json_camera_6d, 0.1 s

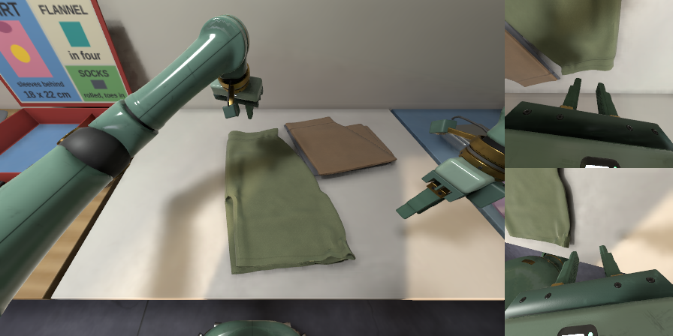R 312 79 347, -24 69 68, 91 -9 41, 40. L -25 -158 510, 10 28 96, -95 -25 18, 29. Base. Head 0 50. Camera 448, 0 -64 -76
{"right": {"position": [0.312, 0.079, 0.347], "rotation": [-0.342, -0.720, 0.604, 0.908, -0.088, 0.409], "gripper": 0.040}, "left": {"position": [-0.025, -0.158, 0.510], "rotation": [-0.291, 0.927, -0.237, -0.951, -0.253, 0.176], "gripper": 0.029}, "base": [0.000, 0.000, 0.000], "head": [0.000, 0.870]}

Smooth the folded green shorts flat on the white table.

{"right": {"position": [0.312, 0.079, 0.347], "rotation": [-0.342, -0.720, 0.604, 0.908, -0.088, 0.409], "gripper": 0.040}, "left": {"position": [-0.038, -0.158, 0.516], "rotation": [-0.429, 0.876, -0.220, -0.897, -0.383, 0.222], "gripper": 0.027}, "base": [0.000, 0.000, 0.000], "head": [0.000, 0.870]}
